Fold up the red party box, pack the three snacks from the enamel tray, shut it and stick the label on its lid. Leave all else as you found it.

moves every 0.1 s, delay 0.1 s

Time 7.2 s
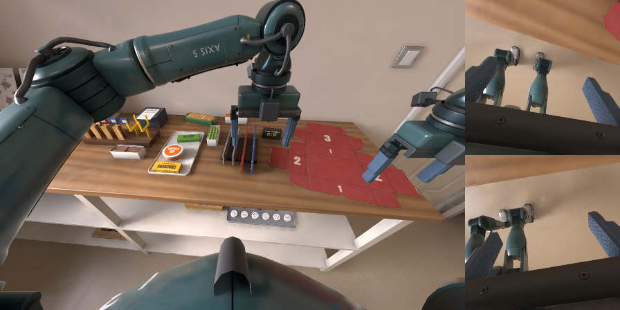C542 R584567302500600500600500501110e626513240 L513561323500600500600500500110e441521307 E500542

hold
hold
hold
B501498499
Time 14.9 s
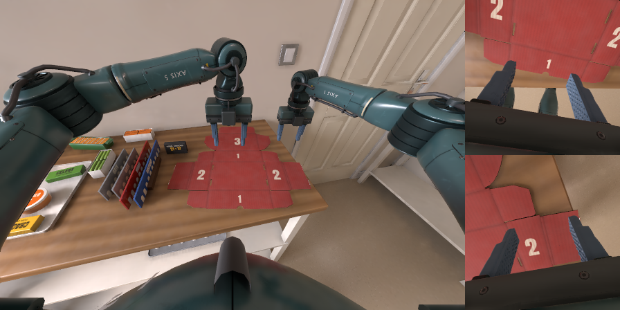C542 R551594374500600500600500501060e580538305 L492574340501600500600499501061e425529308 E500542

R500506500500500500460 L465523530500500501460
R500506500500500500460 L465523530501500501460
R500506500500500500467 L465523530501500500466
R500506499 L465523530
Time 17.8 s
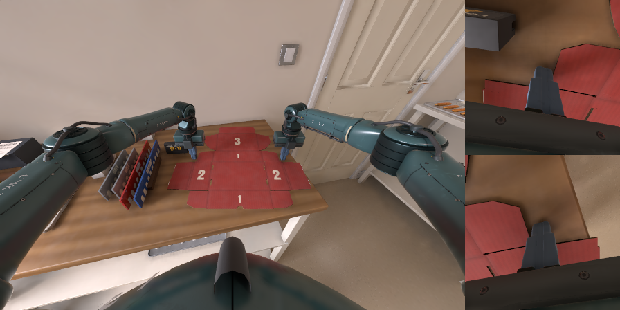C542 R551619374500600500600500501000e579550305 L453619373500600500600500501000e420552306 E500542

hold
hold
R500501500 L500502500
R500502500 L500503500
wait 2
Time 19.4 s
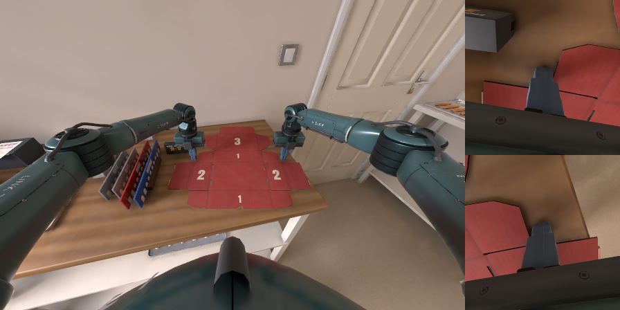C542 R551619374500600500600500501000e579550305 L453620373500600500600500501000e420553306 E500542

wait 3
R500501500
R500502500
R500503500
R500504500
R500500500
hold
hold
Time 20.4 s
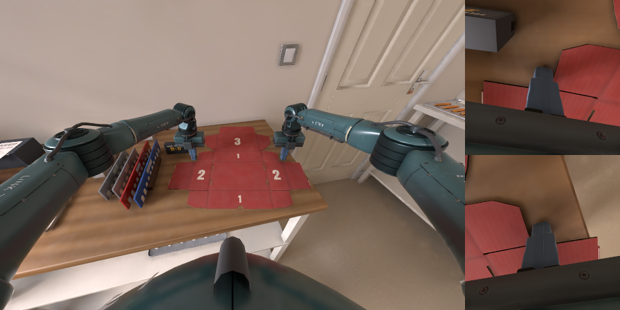C542 R551619374500600500600500501000e579550305 L453620373500600500600500501000e420553306 E500542

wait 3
R499500500 L502500500
R498500500 L503500500
R496500500 L505500500
R495500500 L505500500
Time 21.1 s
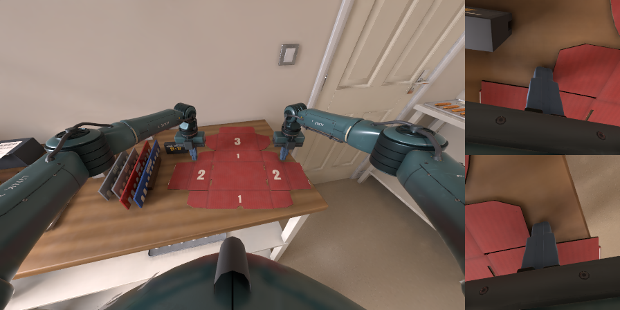C542 R551619374500600500600500501000e579550305 L454620373500600500600500501000e421553307 E500542

R494500500 L506500500
R495500500 L506500500
R495500500
R495500500500500501500
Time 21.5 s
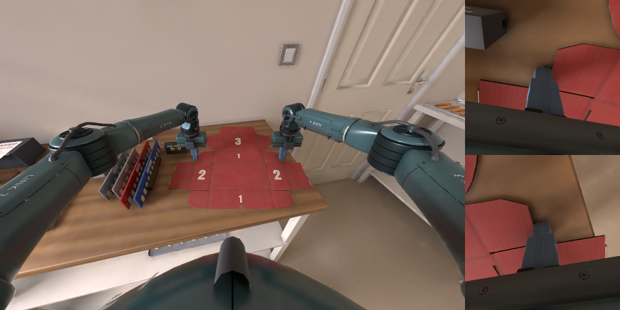C542 R549619374501600500600499501000e578550306 L455620373499600500600501501000e422553307 E500542

hold
hold
R488500500 L498500500
R482500500 L492500500
R483500500 L493500500
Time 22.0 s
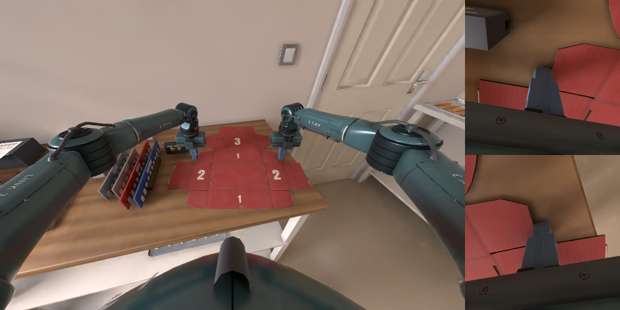C542 R548619374501600500600499500000e577550306 L453620373499600500600501501000e422553307 E500542

hold
hold
hold
R494497501 L506496501
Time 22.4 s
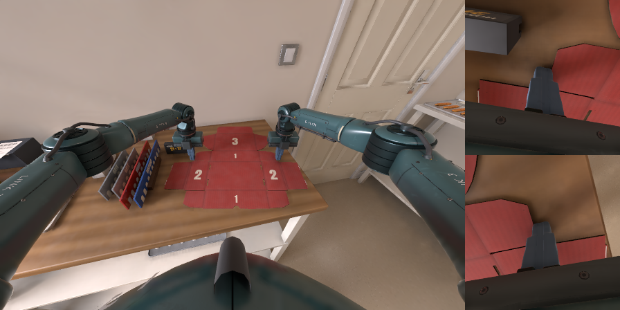C542 R546619374501600500600499500000e575550307 L451620373499600500600501501000e420553306 E500542

R493492502 L507492502
R491485502 L509485502
R489480501 L512481501
R485479500 L515479500
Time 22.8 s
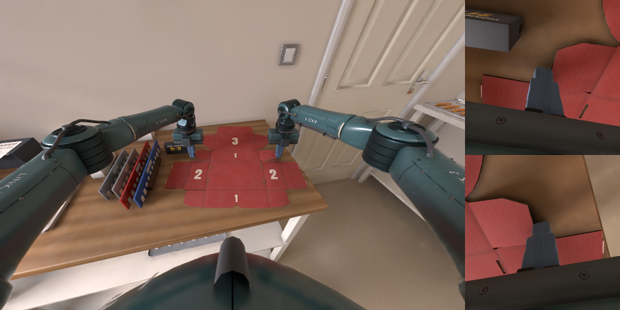C542 R545615374502600500600498500000e575549307 L452616374498600500600502501000e420551307 E500542

R485483500 L515483500
R497497500 L502497500
R512513500 L488513500
R515524500 L485524500
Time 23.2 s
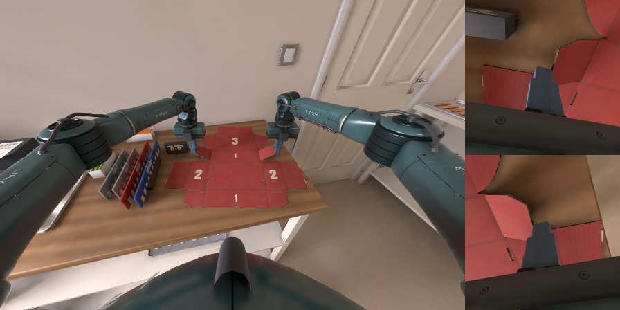C542 R544611375501600500600499501000e574546307 L453612374499600500600501501000e421548307 E500542

R509523500 L491523500
R500515500 L500515500
R495506500 L505506500
R493501500 L507502500
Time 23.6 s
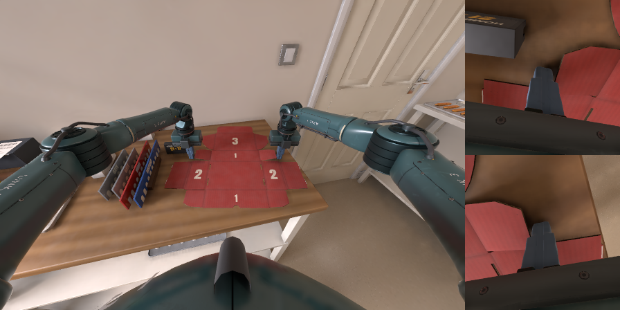C542 R546619374500600500600500501000e576550306 L451620374500600500600500501000e420552306 E500542

R493500500500500501500 L507500500500500499500
R493496500500500508500 L506495500500500492500
R492490500500500516500 L508489500500501484500
R489485500500500520500 L511485500500501480500
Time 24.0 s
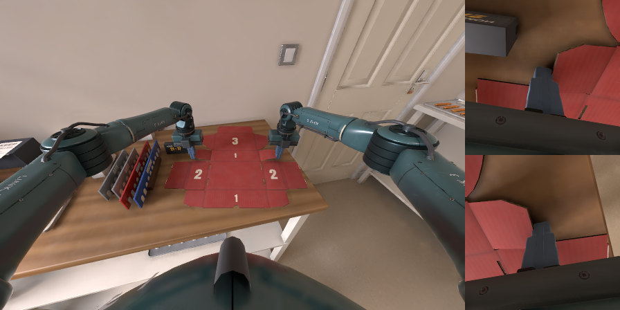C542 R545617374493600500600507500000e576550306 L452619374506600500600494501000e419553306 E500542

R485484500500500520500 L514483499500500480500
R482486500500500520500 L518485499500500480500
R479489500500500519500 L521489500500500481500
R477492500500500516500 L523492500500500484500
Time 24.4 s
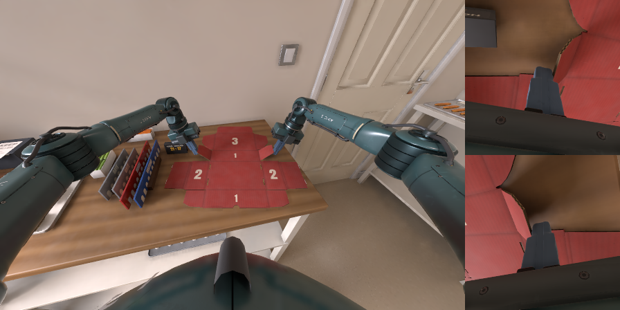C542 R539611375466594500594534500000e582552304 L458612374534594500594466500000e413554304 E500542

R476493500500500511500 L523493500500500489500
R474495500500500503500 L525496500500500497500
R472499500500500494500 L527499500500500505500
R472503500500500487500 L528502500500500513500
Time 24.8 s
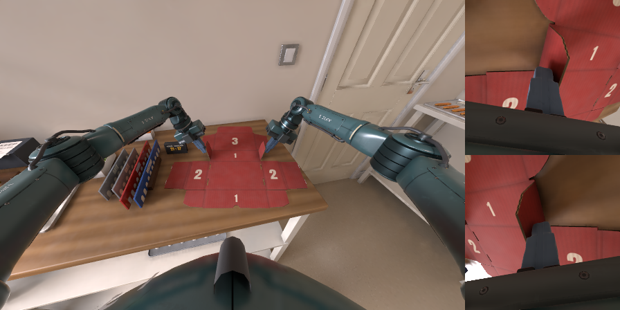C542 R529609374456590500590544500000e581554304 L468610374544590500590456500000e414556304 E500542

R473507500500500483500 L528507500500500518500
R474512500500500481500 L527513500500500519500
R478516501501500481500 L522517500500500519500
R489518500500500481500 L511519500500500519500
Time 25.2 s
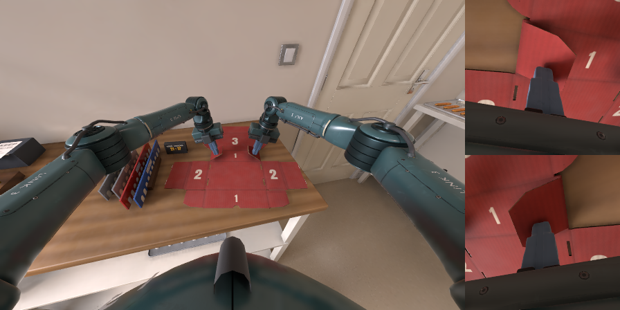C542 R518612374479598500598521500000e567550308 L479614374521598500598479500000e429552308 E500542

R499514500500500482500 L501514500500500518500
R504490500500500488500 L496490500500500512500
R503464501 L496464500
R502449501 L498450500
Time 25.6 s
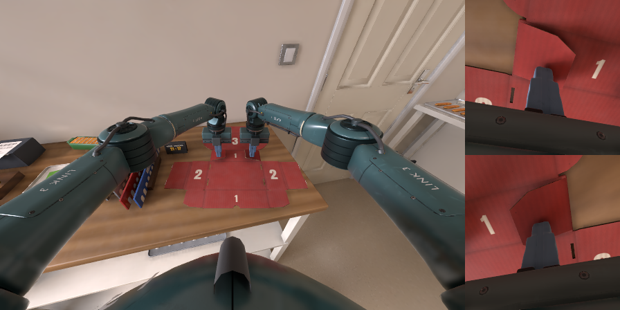C542 R517613374500600500600500500000e554549310 L480614374500600500600500500000e444551309 E500542

R501452500 L499452499
R501470500 L499469500
R501489500
hold
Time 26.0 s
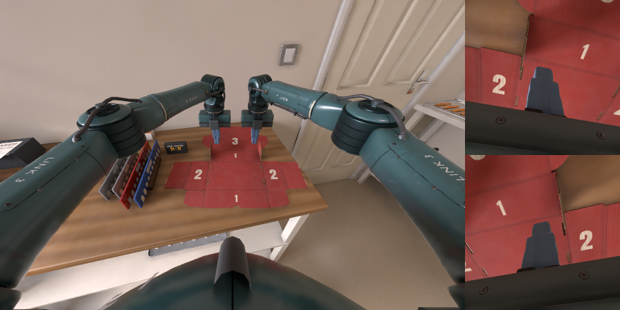C542 R517597374500600500600500500000e556540310 L480598374500600500600500500000e441542310 E500542

R500500500
hold
hold
L500500500
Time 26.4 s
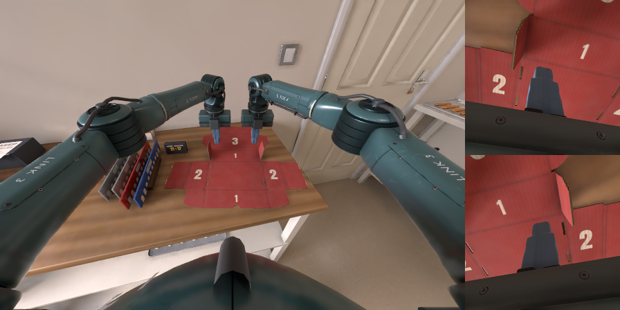C542 R517597374500600500600500500000e556540310 L480598374500600500600500500000e441542310 E500542

hold
R504500492 L496499492
R509500478 L491499479
R514500467 L486500469
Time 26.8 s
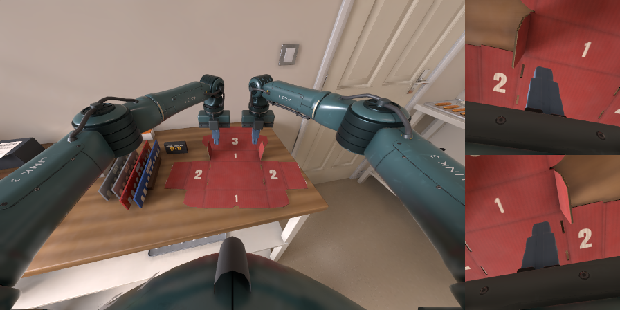C542 R518597372500600500600500500000e558540310 L479598372500600500600500500000e439542309 E500542

R517502461 L482502462
R520506458e548497486 L478505459500500500500
R523511458e546498483 L475510458
R526514459 L474514460500500500500
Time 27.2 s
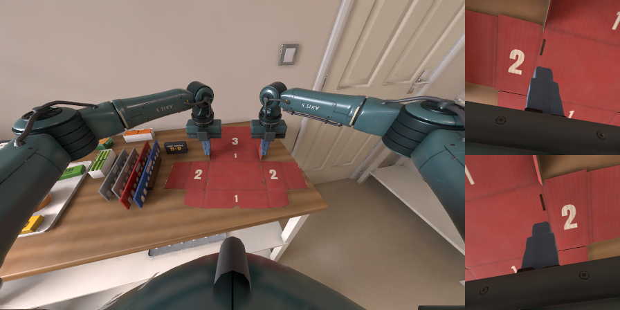C542 R526598356500600501600500500000e579538306 L471599356500600500600500500000e417542307 E500542

R528517461 L472517462
R528518461 L472518462
R528518461 L471519462
R528518462 L472519463
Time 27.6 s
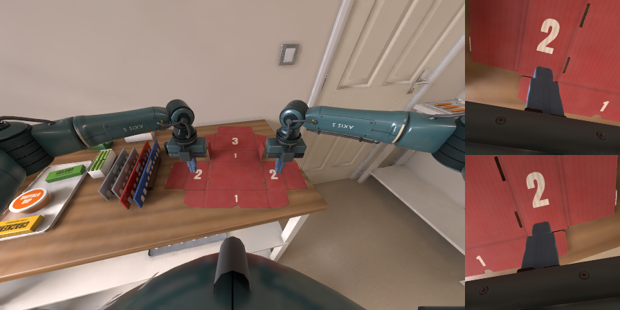C542 R537605340500600501600500500000e596540297 L460606339500600501600500500000e399545299 E500542

R525519466 L475519467
R520520471 L479519472
R512522482 L487522482
R505523492 L495523491
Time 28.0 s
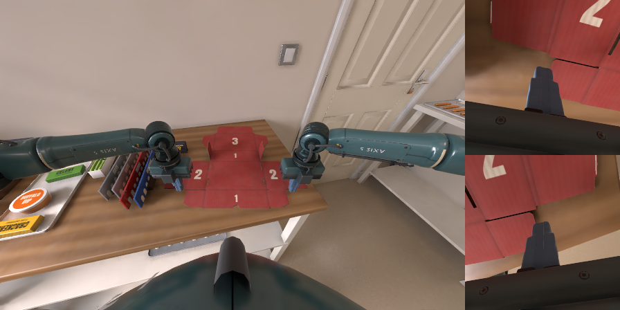C542 R547613326500600501600500500000e608543287 L450614326500600500600499500000e387548289 E500542

R499518498 L501518498
R497510500 L504510500e505502504
R495503500 L505504500e505497505
R494501500 L506501501e504499504
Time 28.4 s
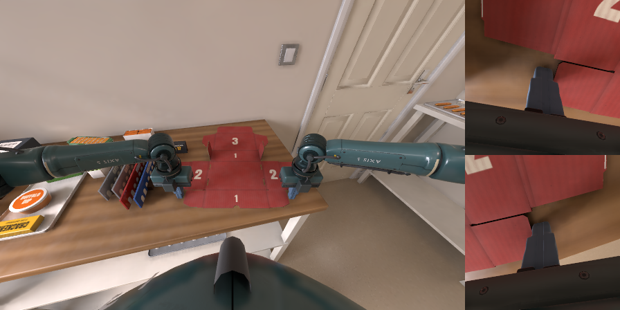C542 R547619325500600500600500500000e609546287 L450621325500600500600500500000e386551288 E500542

R493501500 L507500501
R492501500 L506500500
L506500500
R493501500
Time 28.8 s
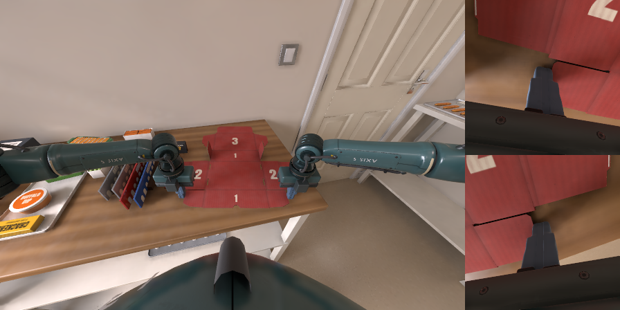C542 R546619325502600500600498500000e608546288 L452620325499600500600501501000e388550290 E500542

hold
hold
R493497500 L506497500
R493492500 L507492500
R491485500 L509485500
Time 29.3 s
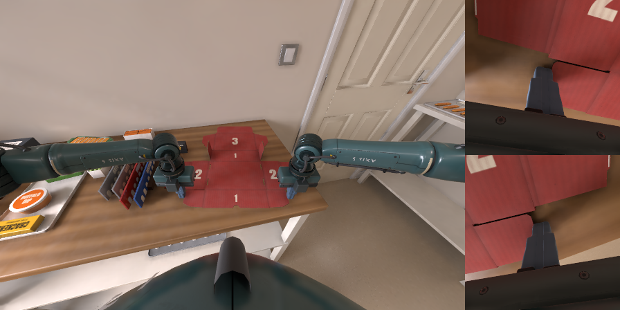C542 R546619325502600500600498500000e607546288 L452620325498600500600502501000e388550290 E500542

R488480500 L512479499
R485479500e496488505 L515478499
R485482500 L515483499
R498497500 L502498499
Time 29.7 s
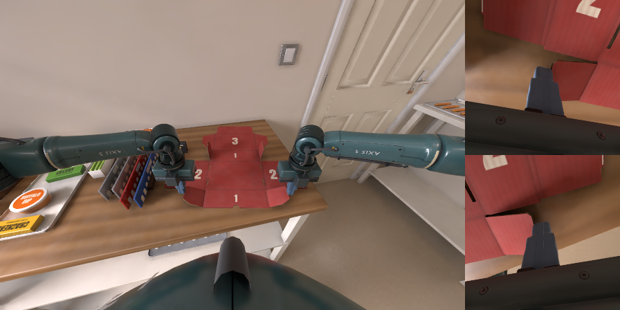C542 R544612325502600500600498500000e607542289 L454613325498600500600502501000e389547291 E500542

R512512500 L488513499500501498500
R515523500500500502500 L485523500
R508523500 L492523500
R500516500 L500516500
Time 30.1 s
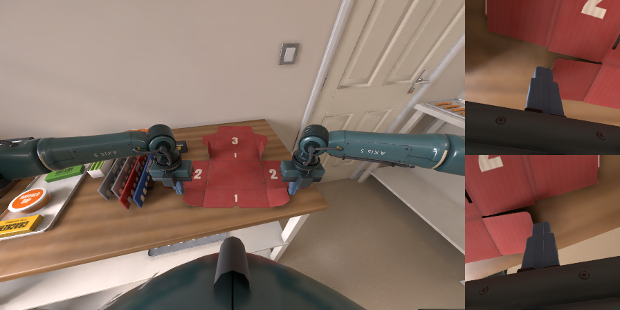C542 R546614325500600500600500500000e609543287 L451615325500600500600500500000e386548289 E500542

R496507500 L504507500
R493501500 L506501500
R493500500500500501500 L507500500500500499500
R493495500500500508500 L507495500500500492500
